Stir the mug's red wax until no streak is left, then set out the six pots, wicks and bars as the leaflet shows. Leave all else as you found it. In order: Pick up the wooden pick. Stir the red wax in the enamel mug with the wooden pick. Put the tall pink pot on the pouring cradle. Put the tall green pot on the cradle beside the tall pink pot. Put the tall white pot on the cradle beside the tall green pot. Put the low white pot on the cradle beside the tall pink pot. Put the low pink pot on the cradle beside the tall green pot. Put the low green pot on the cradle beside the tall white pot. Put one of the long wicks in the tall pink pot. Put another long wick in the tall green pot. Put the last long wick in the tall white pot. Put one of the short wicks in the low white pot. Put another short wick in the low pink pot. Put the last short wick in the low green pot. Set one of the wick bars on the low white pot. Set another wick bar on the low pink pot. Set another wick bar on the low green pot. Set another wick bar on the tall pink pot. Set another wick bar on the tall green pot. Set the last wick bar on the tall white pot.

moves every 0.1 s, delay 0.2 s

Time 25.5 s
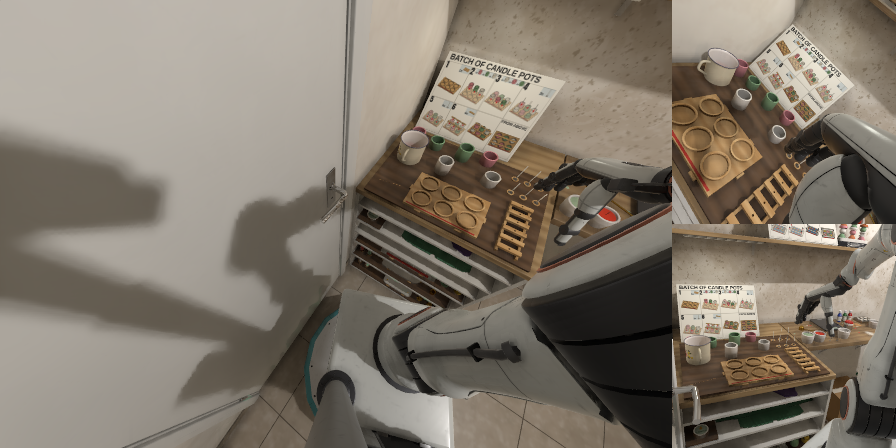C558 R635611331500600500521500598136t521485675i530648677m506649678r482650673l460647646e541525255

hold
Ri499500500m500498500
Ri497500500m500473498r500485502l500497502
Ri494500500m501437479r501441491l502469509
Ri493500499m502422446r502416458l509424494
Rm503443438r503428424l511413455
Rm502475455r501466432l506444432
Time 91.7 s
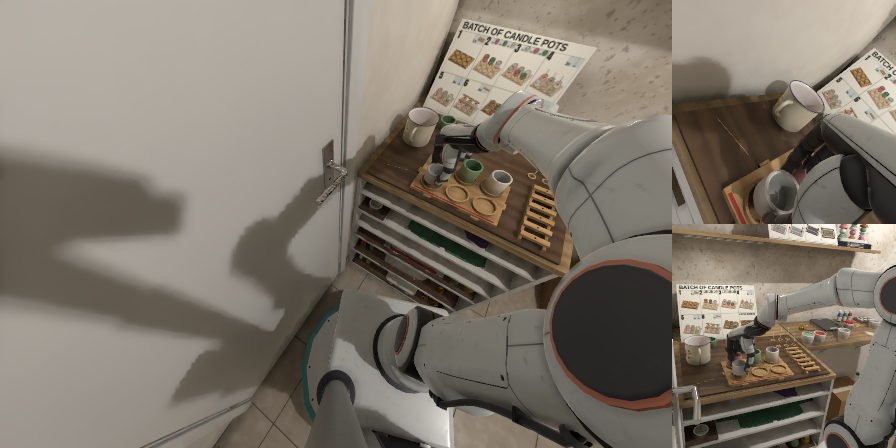C558 R578623375500600501508499600032t522531676i521604678m509564589r485560579l469559572e543525251

R500503499
R499507498
R499508498
R500507499500500499500
R501507500
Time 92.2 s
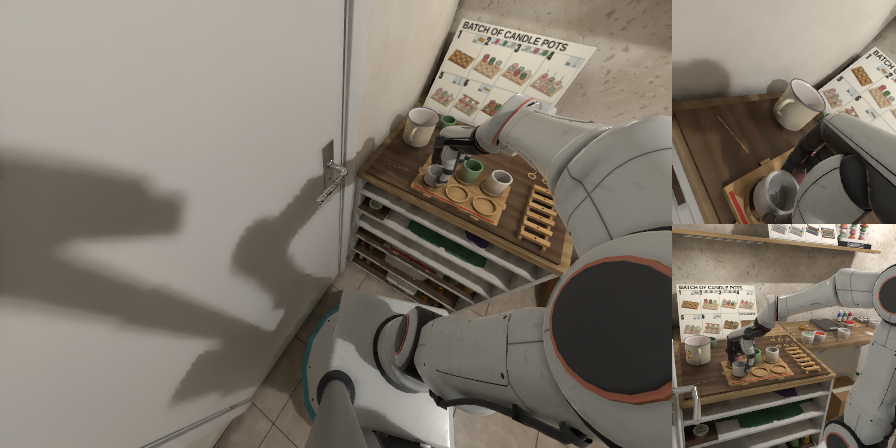C558 R578625375500600501508499600032t522531676i521604678m509564589r485560579l469559572e543525251

R500507500
hold
R500500499
hold
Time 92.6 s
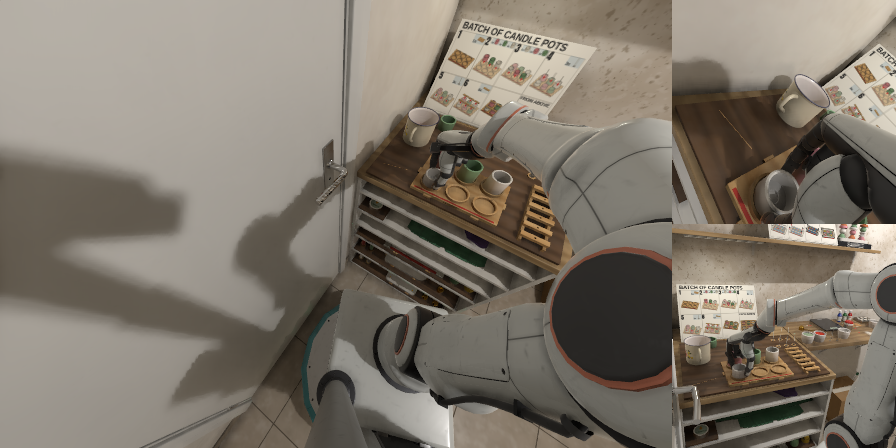C558 R578628375501600501508499600032t522531676i521604678m509564589r485560579l469559572e543525252

hold
Rt500506499i500494499
Rt500499500i500499500
Ri500501500
Rt500498500i500502500
Rt500498500i500502500
Rt500497500i500502500
Rt500491500i500507500m500499506r500500504l501498505
Rm500499508r500498505l500498505
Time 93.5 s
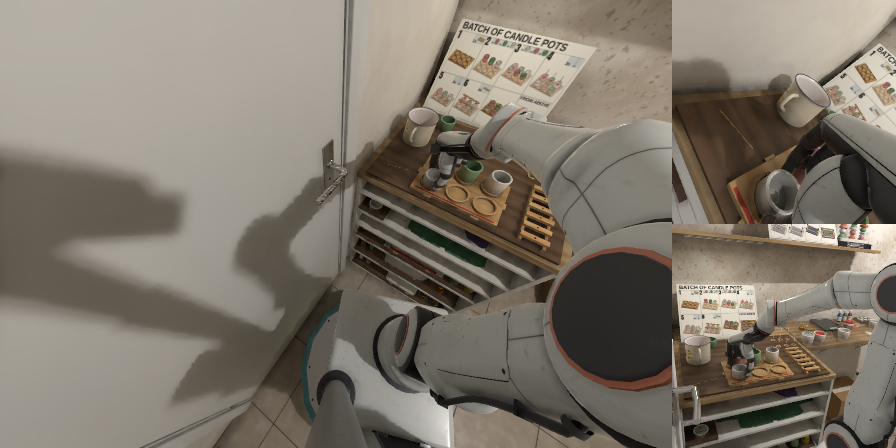C558 R578628375501600501508499600036t522528676i521607678m509564589r485560579l469559572e543525252

Ri500504500m500499508r501496506l501497508
Rm500500509r500498507l501498506
Rm500500508l500500504
Rm500500507r500500506l500500502
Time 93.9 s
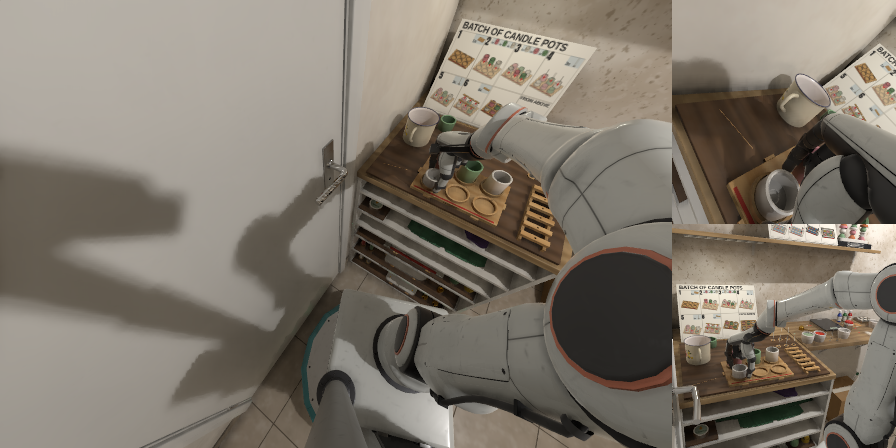C558 R578628375501600501508499600046t522520676i521613678m509562598r486557587l469556580e543525252

Rr500500503l501500503
Rr500500503l501500502
Rr500500502l501500502
hold
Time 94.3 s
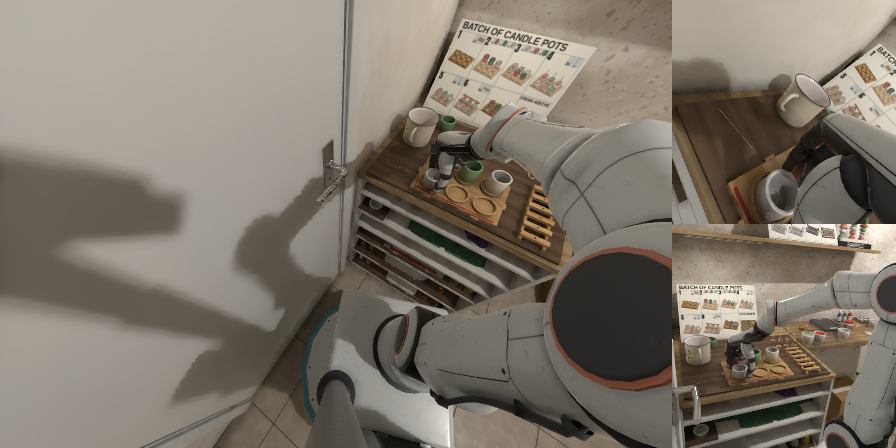C558 R578628375501600501508499600047t522520676i521613678m509562605r486557593l470556583e543525252

R500487500
R501466500
R507458503
R518466510500501500500
R530480519
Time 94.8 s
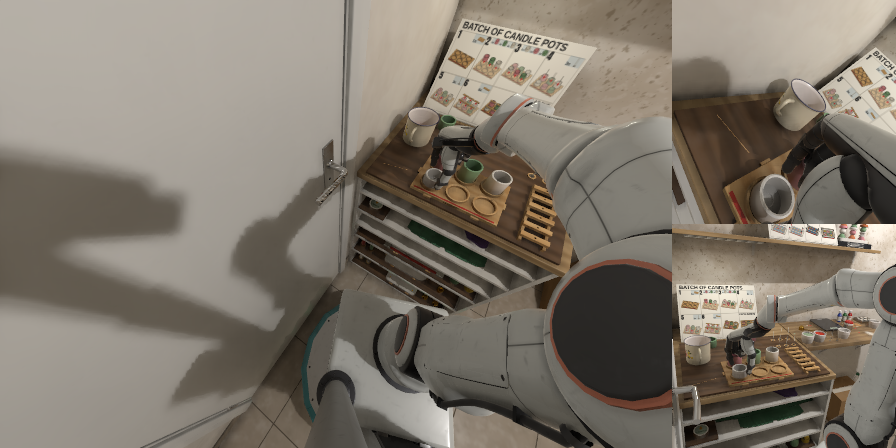C558 R578619375501600502508498600047t522520676i521613678m509562605r486557594l470556584e542526249

R539493524499502501500
R543501526
R545502527500502500500
R545502528501503499500
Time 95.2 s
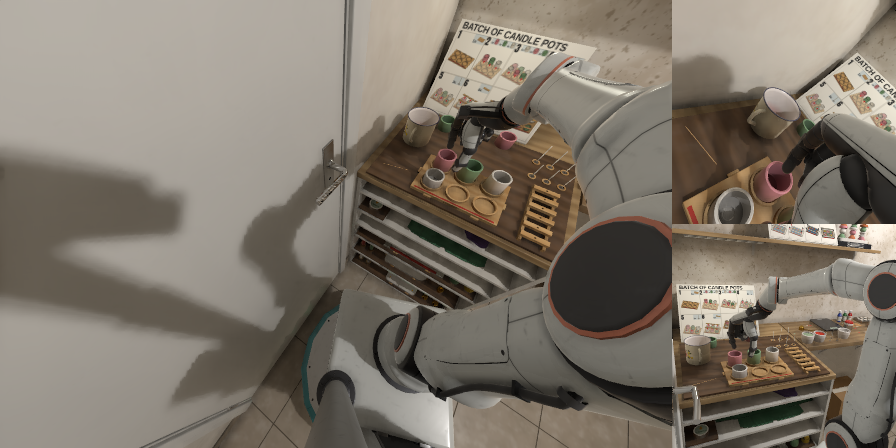C558 R592611383500600500510500599047t522520676i521613678m509562605r486557594l470556584e548526262

R545502527501503499500
R545501527501502499500
R545501527501502499500
R545501528501502499500
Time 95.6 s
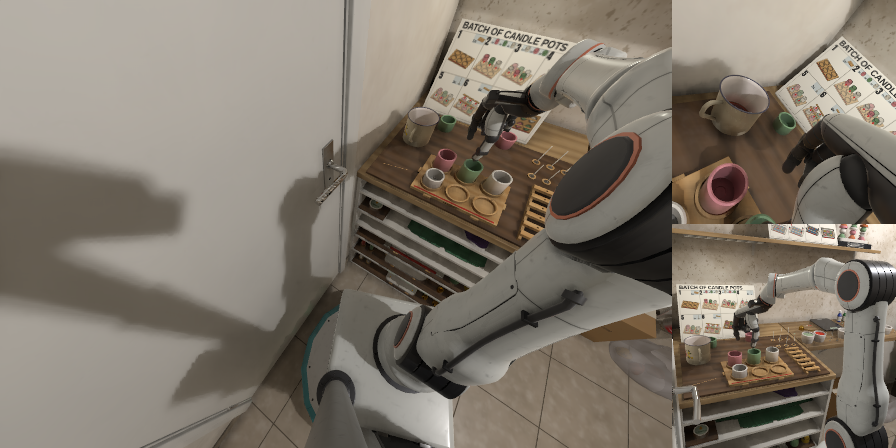C558 R611613395499600500514500599047t522520676i521613678m509562605r486557594l470556584e559529278

R545501528502503499500
R544501527502503499500
R544501527
R544501527501502499500
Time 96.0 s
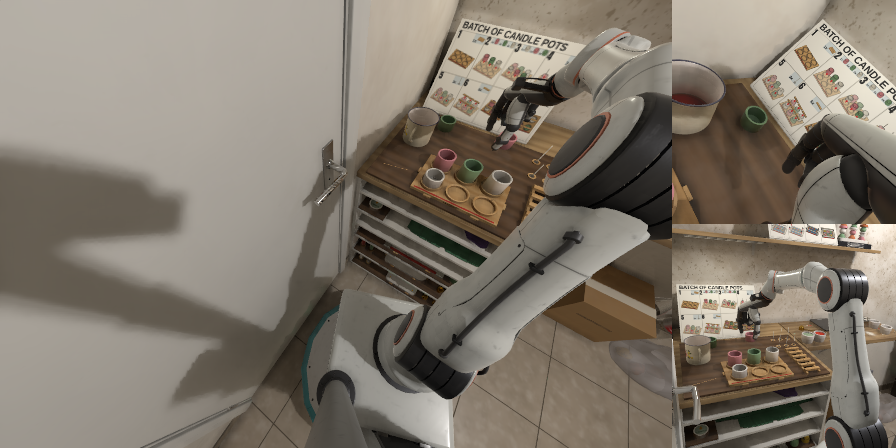C558 R631613408499600500517500599047t522520676i521613678m509562605r486557594l470556584e572538293

R543501526501503499500
R539507524
R530518519502502499500
R520522512
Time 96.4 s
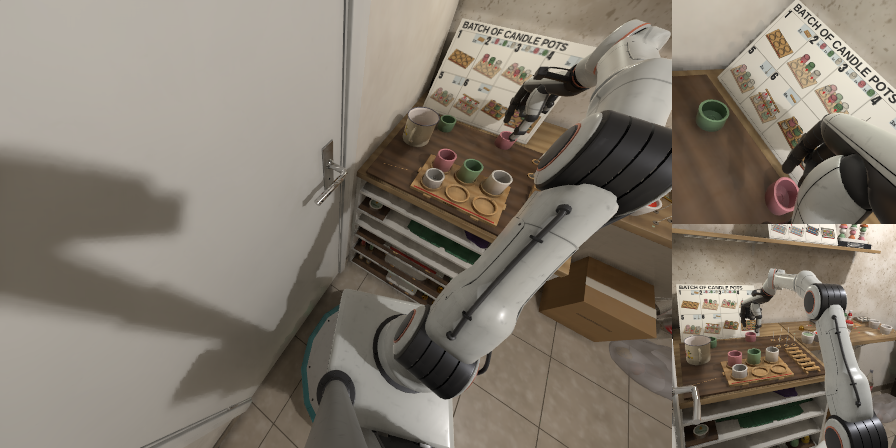C558 R649614419499600499520501598047t522520676i521613678m509562605r486557594l470556584e586553306

R508512506
hold
hold
hold
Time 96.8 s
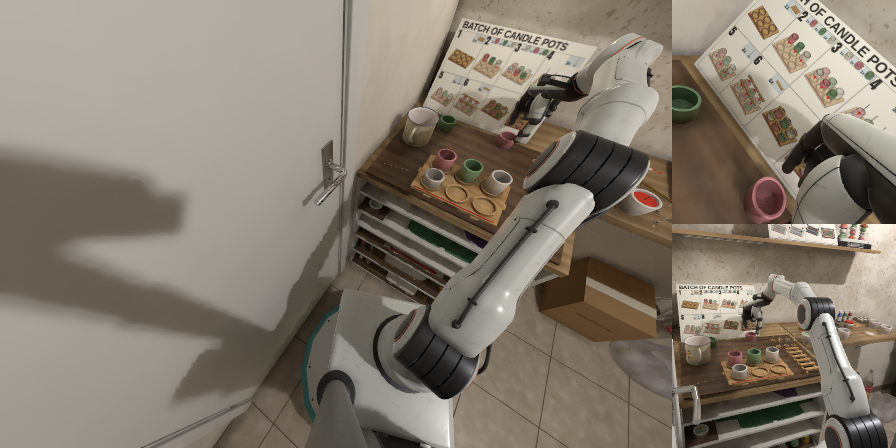C558 R657621424499600500521500598047t522520676i521613678m509562605r486557594l470556584e589559310

hold
hold
R498498499
hold
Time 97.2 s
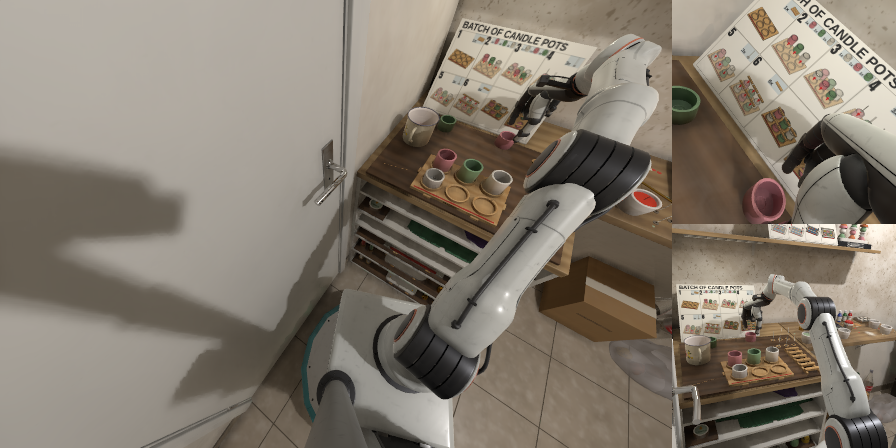C558 R656621424500600501521499598047t522520676i521613678m509562605r486557594l470556584e589559310

hold
hold
R499510500t500503500i501498500
R499520501t500504500i501497500
R499524500t500508500i501493500m500500497r500501497l500500498
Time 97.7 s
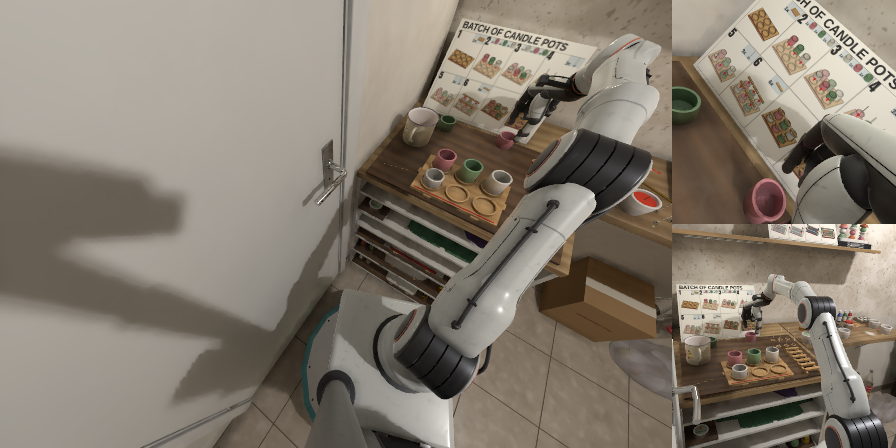C558 R656621424500600501521499598047t522520676i521613678m509562605r486557594l470556584e589559310

R500517499t500501500i500499500m499500500r500501500l500500501
R499509499r500500501
R499502499m500500502
hold
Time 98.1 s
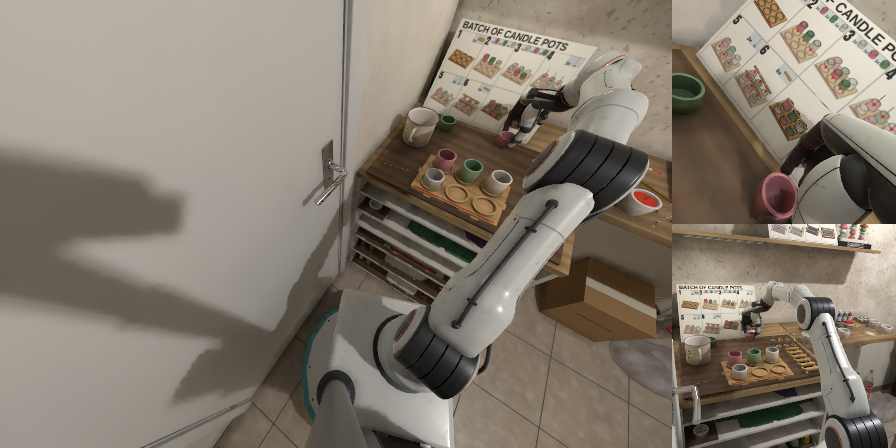C558 R656630424500600501521499598039t522525677i522608678m509562604r486558593l470556584e589559310

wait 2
Rt500504500i500498500
Rt500506500i500496500
hold
Rt500505500i500496500
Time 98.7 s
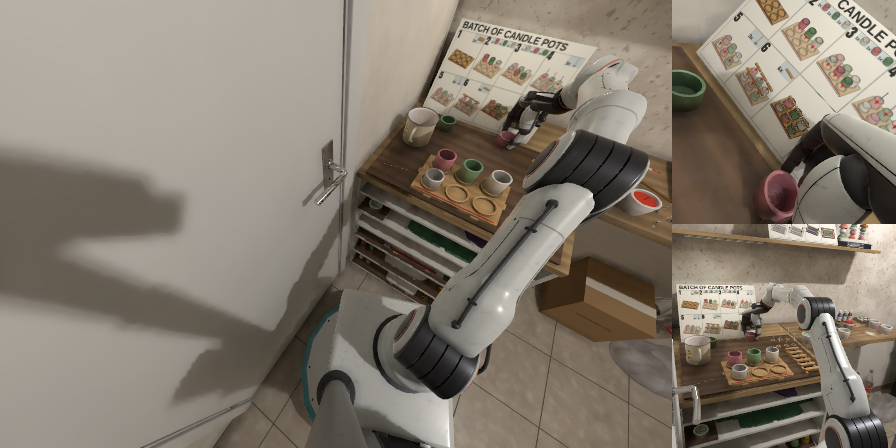C558 R656631424500600501521499598040t522524677i522609678m509562605r486557594l469556585e589559310

Ri499496500
Rt499500500i499500500
Rt500504500i500497500m500500499r500500499l501500499
Rt500509499i501492499m500499495r500500496l501500496
Rt501512498i502488498
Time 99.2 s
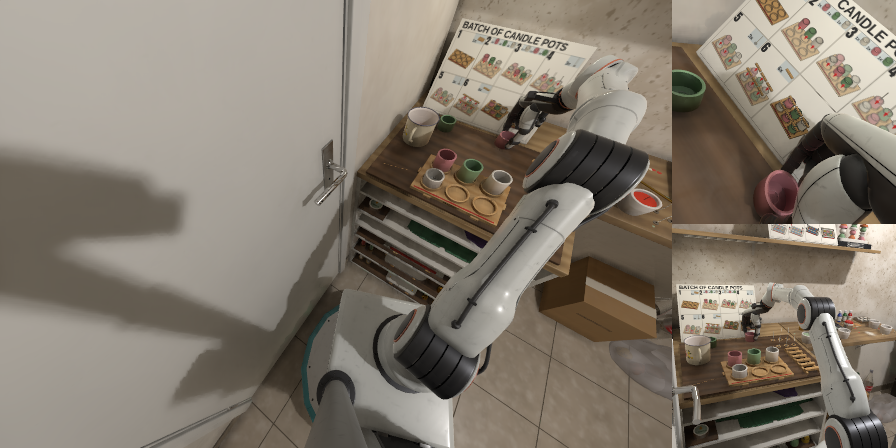C558 R656631424500600501521499598034t521528677i521606678m509562605r486557594l470556585e589559310

R500497499m500500495r500500496l501501496
R500492499t501513498i501487498m500500495r500500496l501501496
R499475500r500500496
R498457499m500500496r500501496l500501497
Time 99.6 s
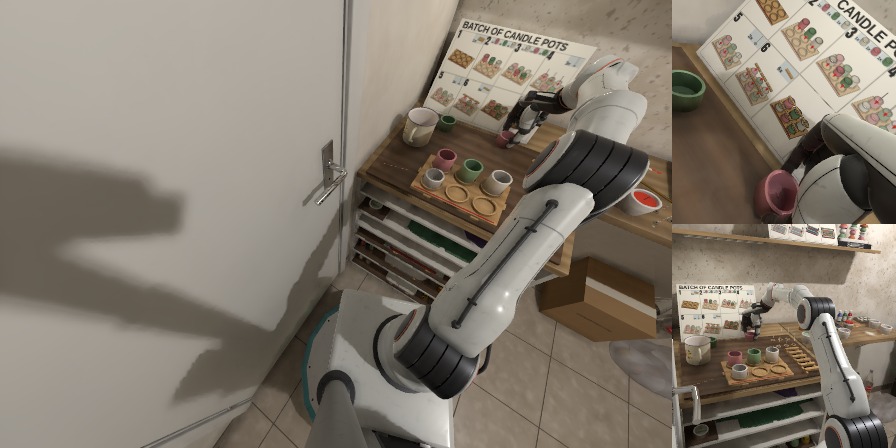C558 R656629424500600501521499598031t522530677i522604678m509562599r486557589l470557580e589559310

R494447494m500500496r500501496l500501497
R488452487
R478468478499499500500m500500496r499501496l500501497
R469483470499498500500
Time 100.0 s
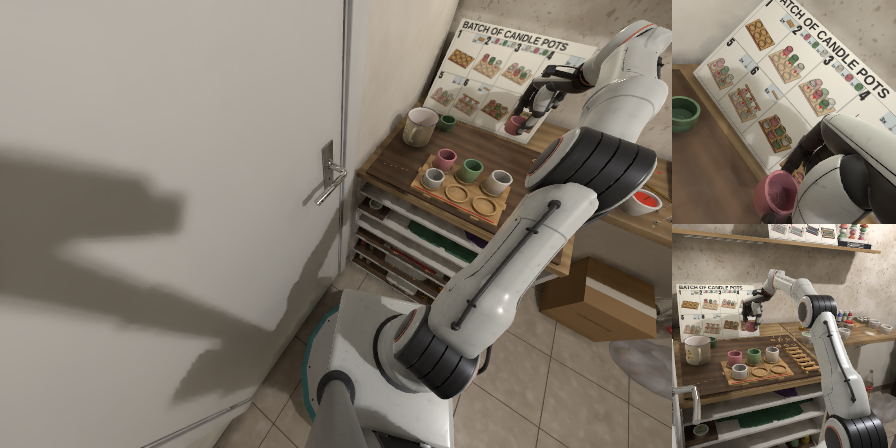C558 R654610422500600501521499598031t522531677i521604678m509562594r487558584l470558576e587555307

R464494465500497500500m500501497r499501497l500501497
R462498463500497500500
R461500461499497501500m500502498r500502498
R461501461498497501500
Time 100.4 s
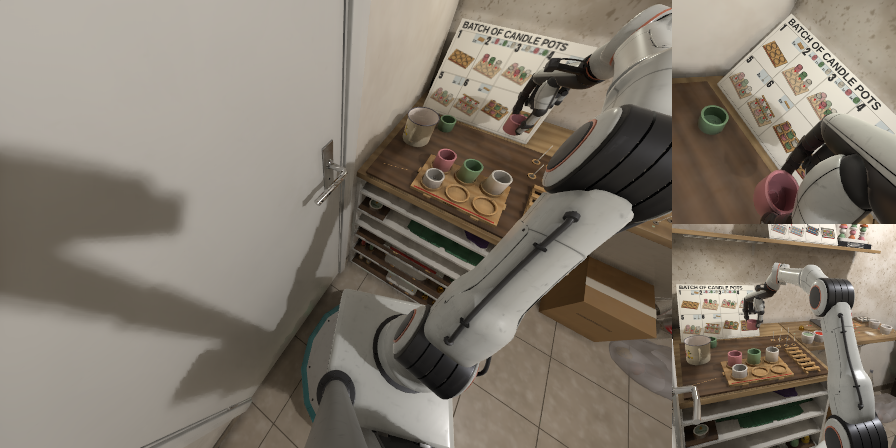C558 R640606408501600502518498598031t522531677i521604678m509563590r486558581l469559573e574538292

R461501460498497501500
R461501461
R461501461499498501500
R461501460499497501500
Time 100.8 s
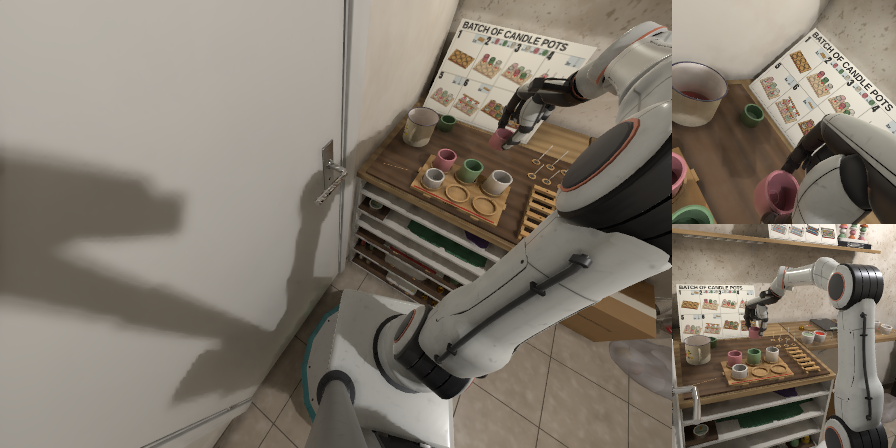C558 R623607391501600502514498599032t522531677i521604678m509564589r486560580l469559572e560529276

R461501460498497501500
R461501461498497501500
R462505463498497501500
R463510463498497502500
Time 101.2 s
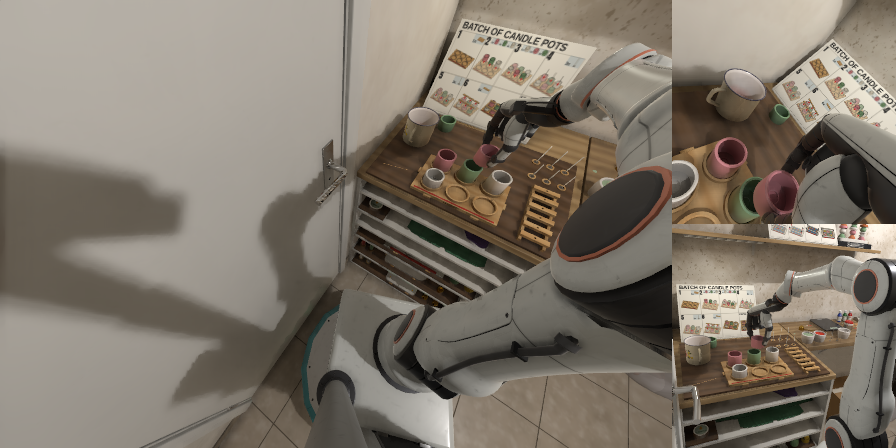C558 R606608375501600502511498599032t522531677i521604678m509564589r486560580l469559572e547525258

R474525473
R487541487499499501500
R496536496
R500515499
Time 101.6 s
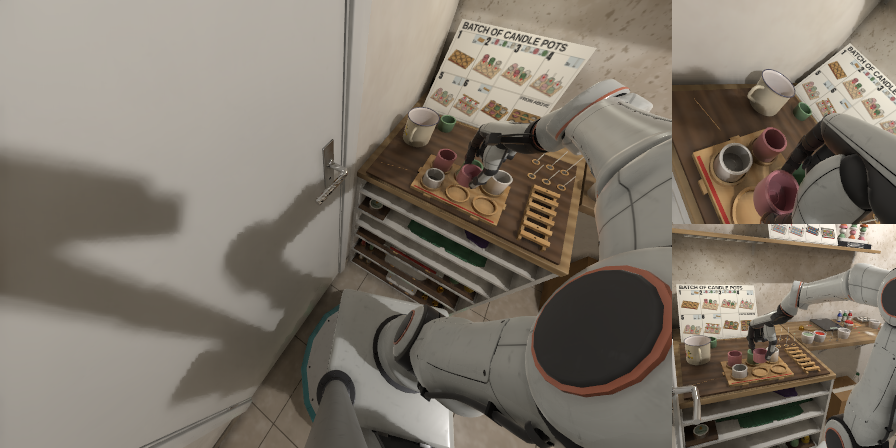C558 R595619364501600501508498600032t522531677i521604678m509564589r486560580l469559572e540526249

hold
Rt499513498r499501499
hold
hold
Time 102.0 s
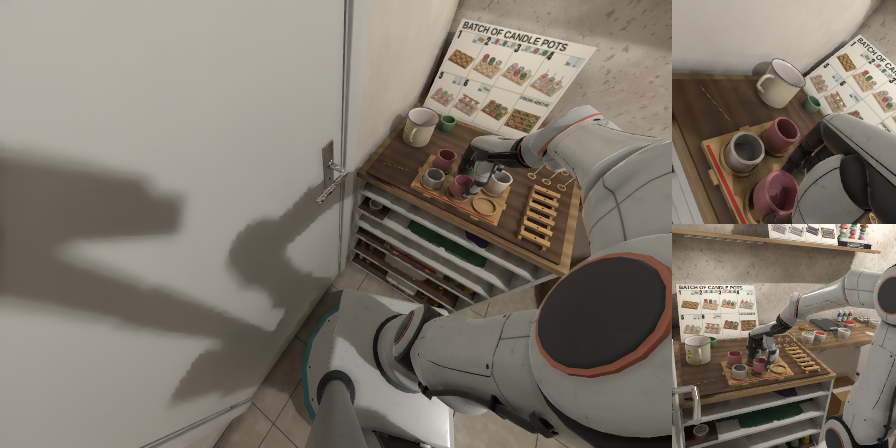C558 R595622363500600501508499600032t522531677i521604678m509564589r486560580l469559572e540526250

R500500500
Rt501511498i502488498r500501500
R500500500i502489498
hold
Rt501512498i501488498
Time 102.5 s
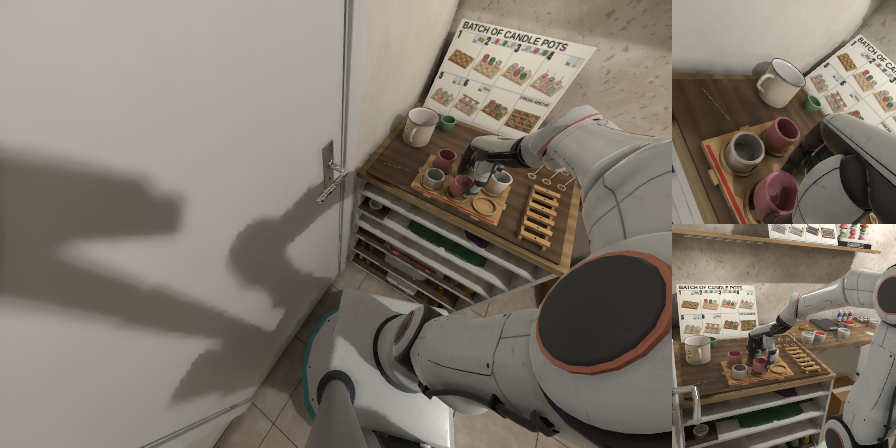C558 R595623363500600501508499600032t521531677i522604678m509564589r486561579l469559572e541526250

hold
R501500499t501513498
R501503499
R501507498
R500508499
R500507499501500499500
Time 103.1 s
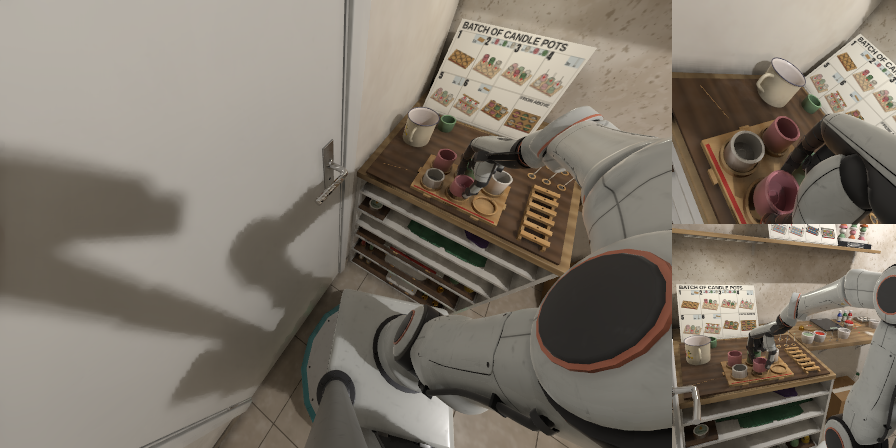C558 R595624363500600501508499600032t521531677i522604678m509564589r486561580l469559572e541526251

R500506499
R500505499
R500503500
hold
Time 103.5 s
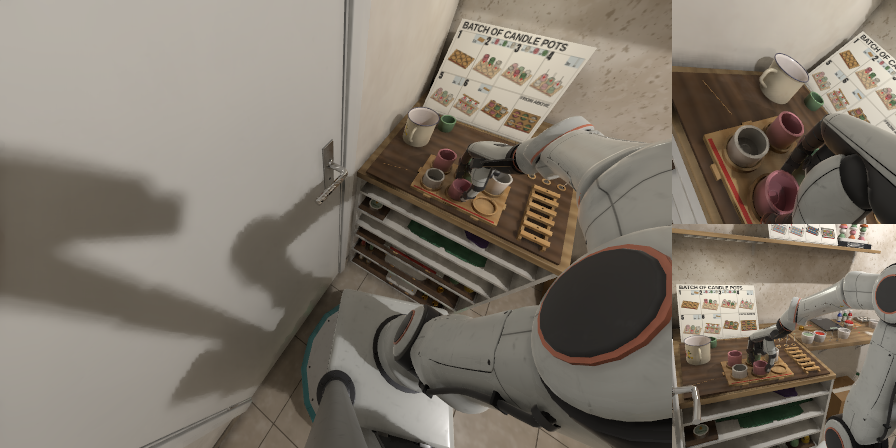C558 R595627363501600501508499600032t521531677i522604678m509564589r486561580l469559572e541526251

hold
Rt501508499i501492499
Rt500502500i500498500
Rt500499500i500501500
Rt500499500i500501500
Rt500498500i500502500
Rt500498500i500502500
Rt500491500i500507500m500499504r500499502l500499502
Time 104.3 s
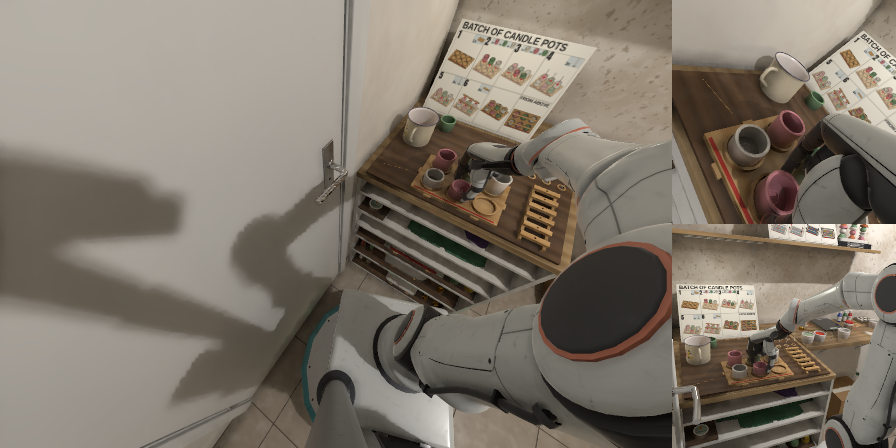C558 R595628363501600501508499600036t521528677i521606678m509564589r486561580l469559572e541526251

Ri500507500m500498509r500499505l501496504
Rt501493500i500505500m500497511r500498505l501497507
Rm500499510r500498509l501499504
Rm500500507r500499506l501500503
Rm500501505r500501505l501500502
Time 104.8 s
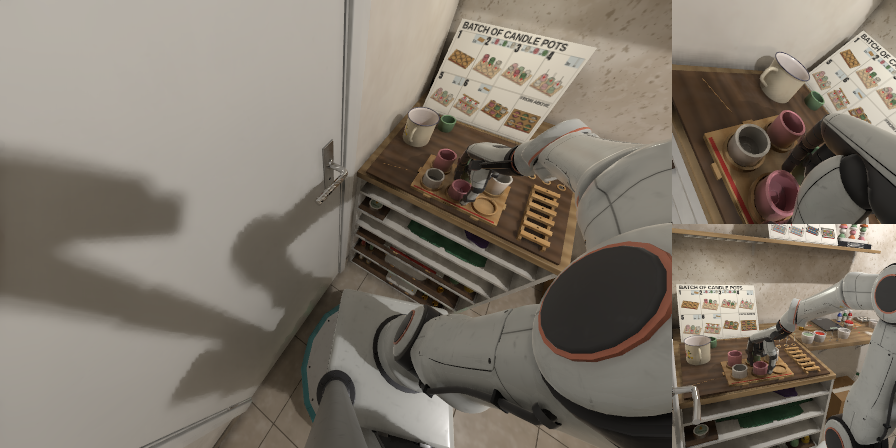C558 R595628363501600501508499600046t521520677i521613678m509561599r486559585l469556578e541526251

Rr500500503l500500502
Rr500500503l500500502
Rl500500502
Rr500499502l501500502
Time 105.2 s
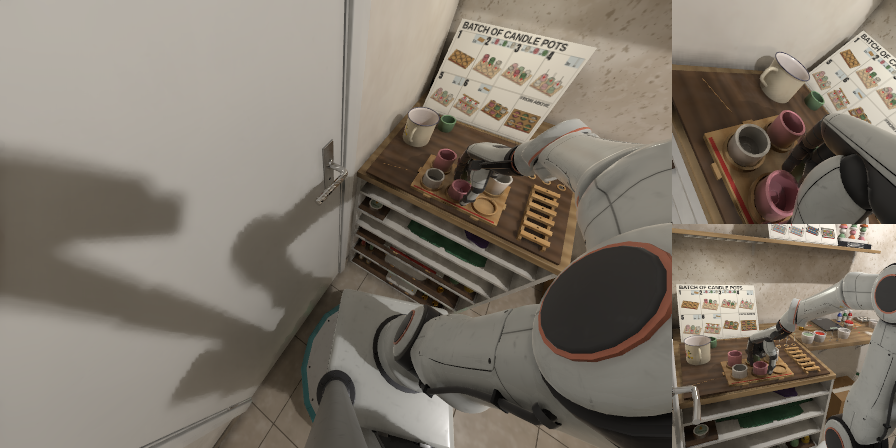C558 R595628363501600501508499600047t521519677i521613678m509562605r486558592l469556581e541526251

R500492500l501500503
R500473500
R501460505
R504468522t500501500
R507485539
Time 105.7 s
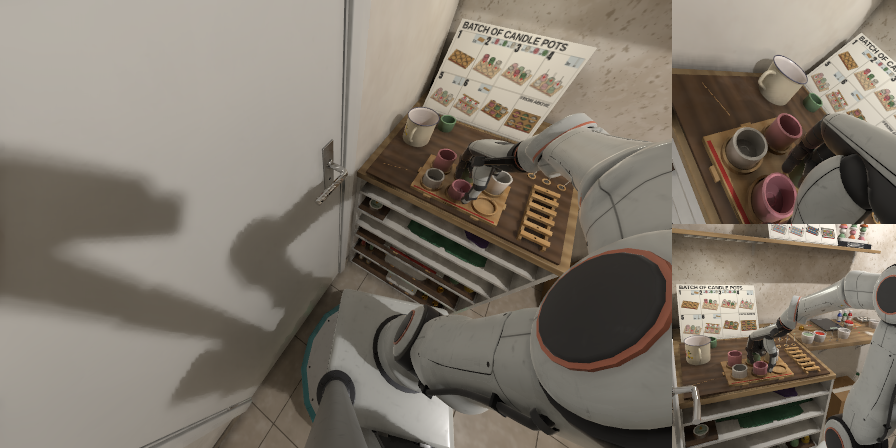C558 R595620363501600502508498600047t522519677i521613678m509562605r486557594l470556584e540526249

R508496550499500501500
R508500552
R508502552
R509501552
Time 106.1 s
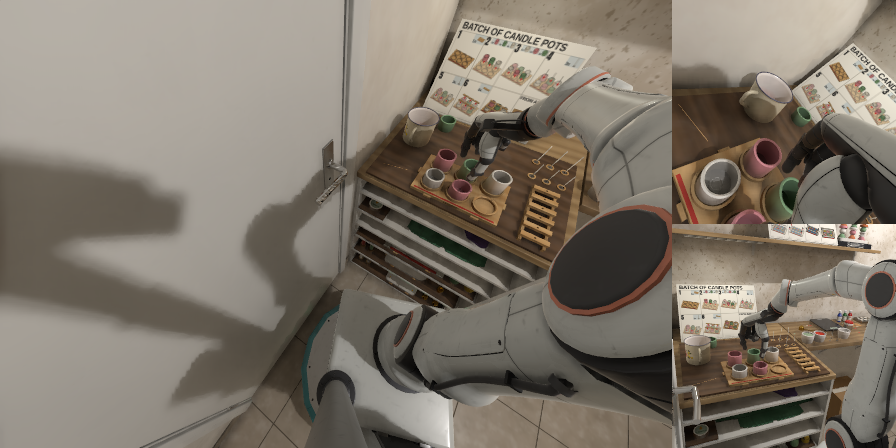C558 R598614380500600500508500600046t522520677i521613678m509562605r486557594l470556584e549526263

R509501552
R508501552
R508502552
R508502552
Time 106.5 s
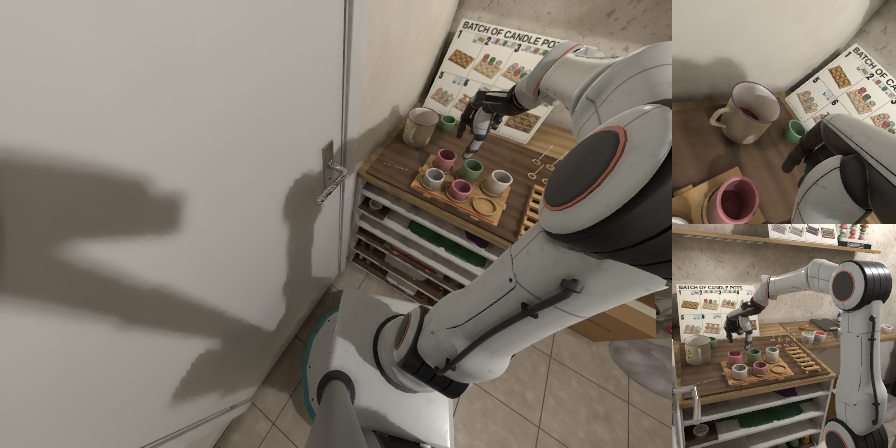C558 R602615403500600499508501600046t522520677i521613678m509562605r486557594l470556584e559530282

R508501552
R509501553
R509501552
R507504550
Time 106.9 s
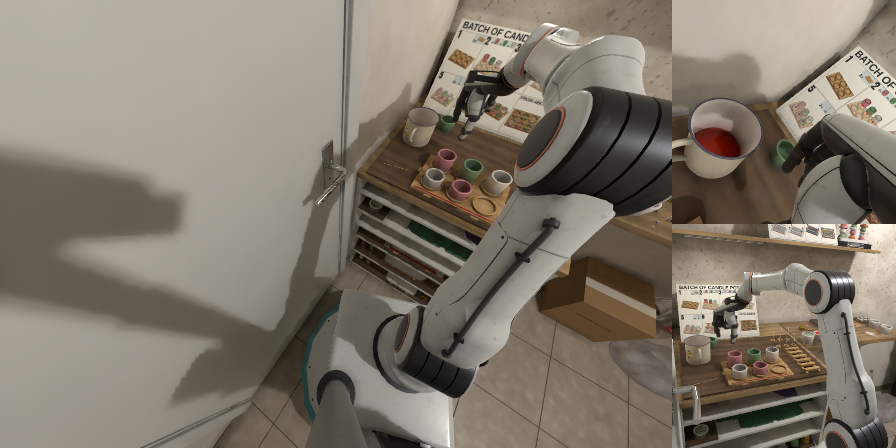C558 R605616425500600499508501600046t522520677i521613678m509562605r486557594l470556584e566541302

R507511545
R506516534
R503510518
hold
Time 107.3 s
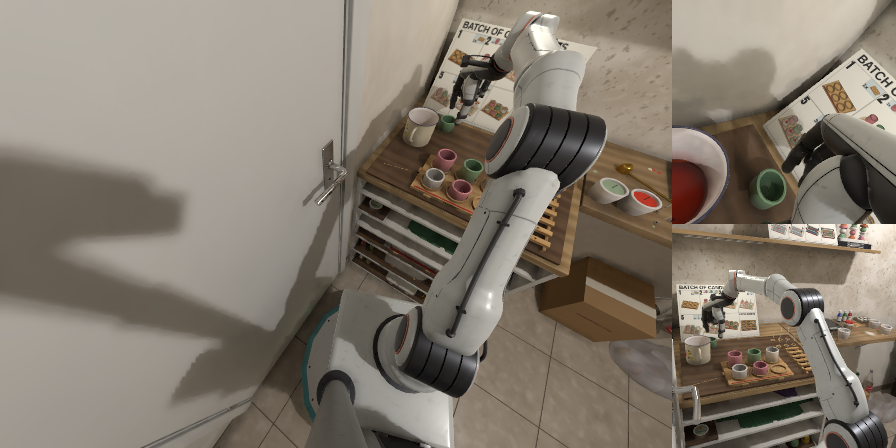C558 R608619445500600499508501600046t522520677i521613678m509562605r486557594l470556584e571557318

hold
hold
R500511500500500500500t500503500i500497500
R499521499t500504500i500496500m500500499r500500499
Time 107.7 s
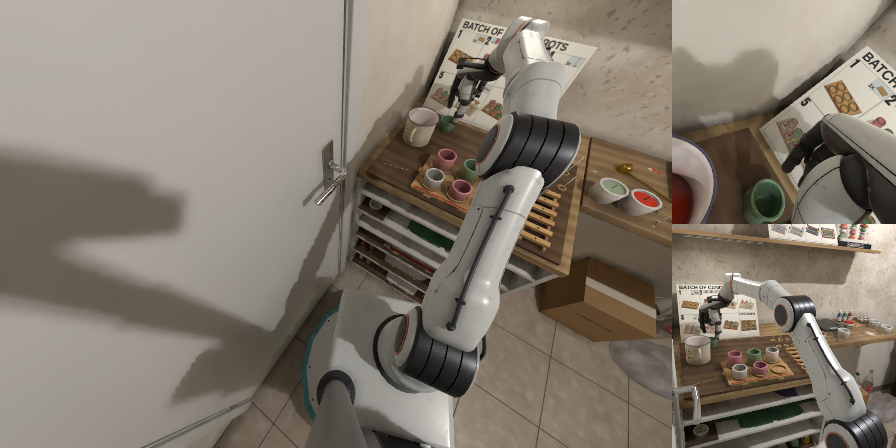C558 R609621448500600501508499600046t522520677i521613678m509562605r486557594l470556584e571557319

R499524499t500502500i500498500m499500500r500499500
R499518499t500504500i500497500r500500499
R500509499t499500500i499500500m500500501r500500501
R500502499i499500500
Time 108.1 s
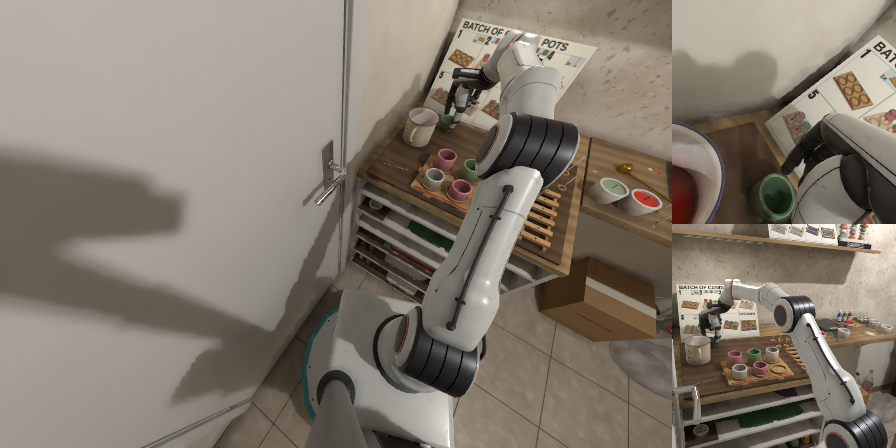C558 R609629448500600500508500600042t522523677i521610678m509562605r486557594l470556584e572558319

Rt500499500i500501500
hold
hold
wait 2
R499498498
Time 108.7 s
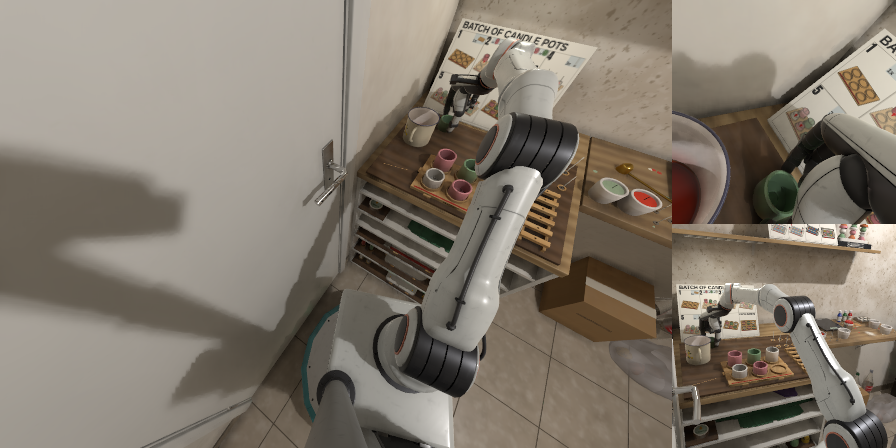C558 R609631448500600500508500600041t521523677i521610678m509562606r486557594l470556584e572558319

hold
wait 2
Rt500504500i500497500
Rt500506500i500495500
Rt500506500i500495500
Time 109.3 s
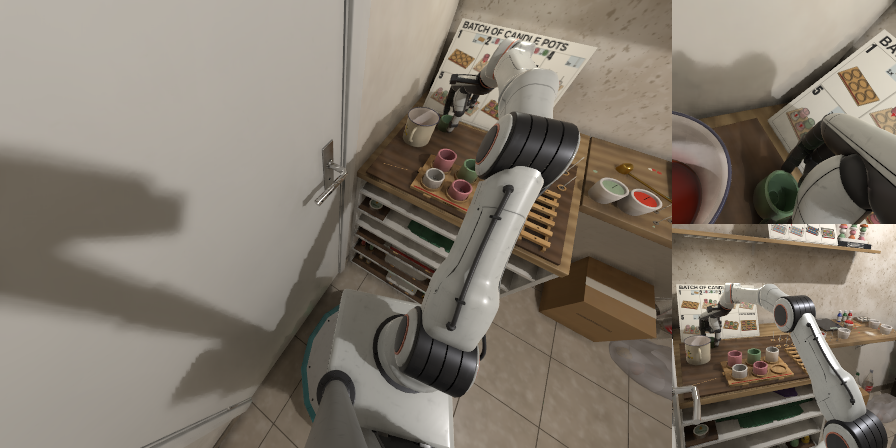C558 R608630448500600500508500600041t521524677i521610678m509562606r486557594l470556584e571558319

Rt500505500i500495500
Rt500503499r500500499
Rt500507499i500493499m500500497r500500497l500500498
Rt501512498i501489498m500499495r500500496l501500496
Rt501512498i501488498r500500496
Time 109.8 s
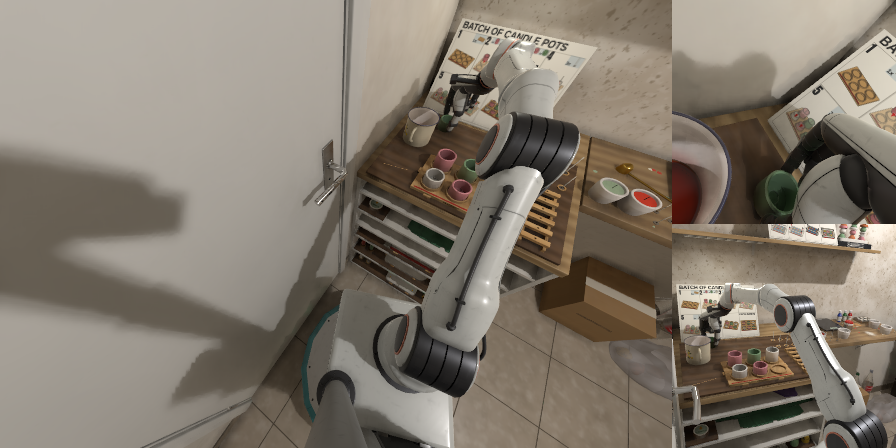C558 R608630448500600500508500600033t521529677i521605678m509562606r486557594l470556584e571558319

Rt501514498i501487498m500500495r500500496l501501496
R500497499m500500495r500500496l501501496
R500492499t501513498r500500496
R500475499i502487498m500500496r500501496l500501497
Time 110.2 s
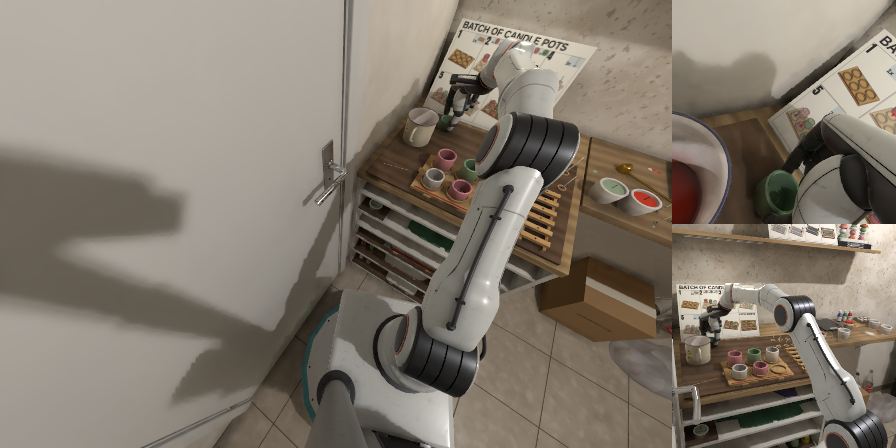C558 R608631448500600500508500600031t521530677i521604678m509561599r486557589l470557580e571558319

R500458498m500500496r500501496l500501497
R501448492
R501451483m500500496r499501496l500501497
R501467467
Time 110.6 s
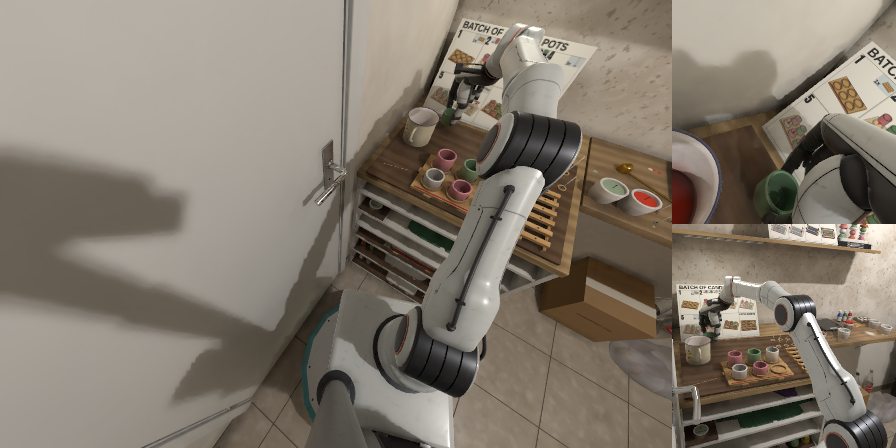C558 R608618448500600501508499600031t521531677i521604678m509561594r487558584l470558575e571556317

R501483453m500501497r499502498l500501498
R502494447
R502498445m500502499r500502499
R501501444
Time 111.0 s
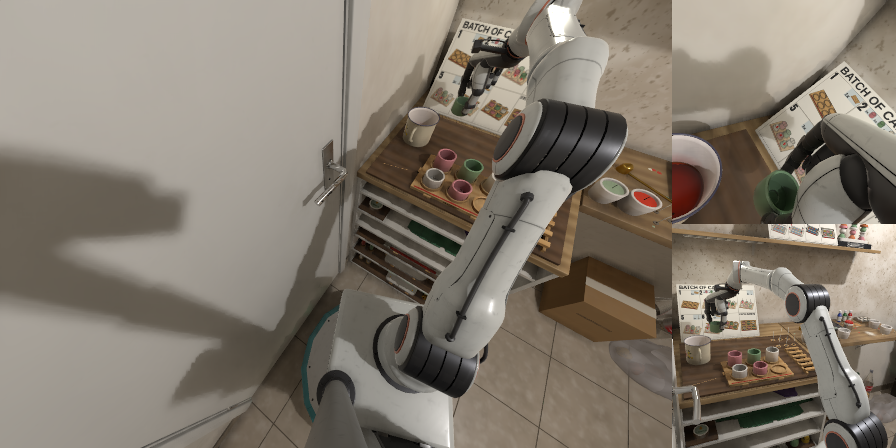C558 R609606432500600501508499600031t521531677i522604678m509562590r486559581l469559573e567541302

R501501444
R502501444
R502501445
R502501445
